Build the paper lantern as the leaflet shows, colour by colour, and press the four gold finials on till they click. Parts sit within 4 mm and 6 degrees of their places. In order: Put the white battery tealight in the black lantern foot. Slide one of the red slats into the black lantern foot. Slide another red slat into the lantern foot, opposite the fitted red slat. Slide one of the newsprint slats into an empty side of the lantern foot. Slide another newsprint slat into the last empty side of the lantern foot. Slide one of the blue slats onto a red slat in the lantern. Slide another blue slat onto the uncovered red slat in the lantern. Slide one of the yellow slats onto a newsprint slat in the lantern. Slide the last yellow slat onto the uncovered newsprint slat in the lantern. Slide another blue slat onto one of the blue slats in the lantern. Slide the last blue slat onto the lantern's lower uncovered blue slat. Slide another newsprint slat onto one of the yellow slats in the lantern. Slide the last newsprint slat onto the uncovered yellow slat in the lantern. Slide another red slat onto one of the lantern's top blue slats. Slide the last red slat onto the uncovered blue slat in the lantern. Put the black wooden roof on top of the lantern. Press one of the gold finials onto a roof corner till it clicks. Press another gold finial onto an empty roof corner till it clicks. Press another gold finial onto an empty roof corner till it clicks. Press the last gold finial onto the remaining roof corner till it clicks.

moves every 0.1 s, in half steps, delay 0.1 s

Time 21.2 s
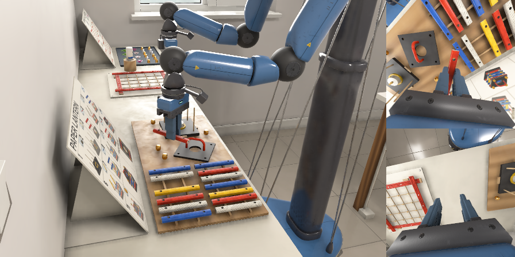C528 R477613600500600500525500403045e555574594 L487625477500600499443500418015e567569484

L490490563502536501500
L491490565500538500500
L492490568500538500500
L491488570500536500500
L486486583500534500500
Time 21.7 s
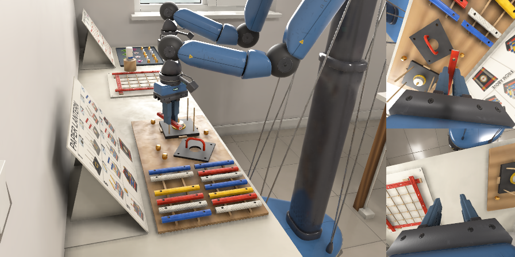C528 R477613600500600500525500403045e555574594 L485622495500600499418500443015e564568490

L484486595503534499500
L485488595503534499500
L487492587500530500500
L490498574500518500500
L493504555502506501500
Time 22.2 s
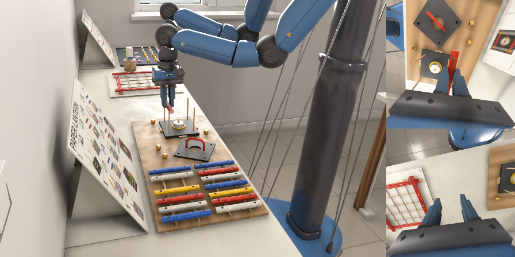C528 R477613600500600500525500403045e555574594 L481619519500600499404500472015e558564499

L496510533
L498512516
L500508506
hold
hold
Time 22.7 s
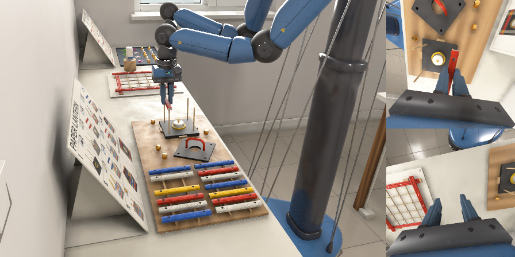C528 R477613600500600500525500403045e555574594 L480621528500600500403500474015e555562503

L501500498
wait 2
L503500499499500504500
L503502497500500506500
L503508497500500506500
L501516498
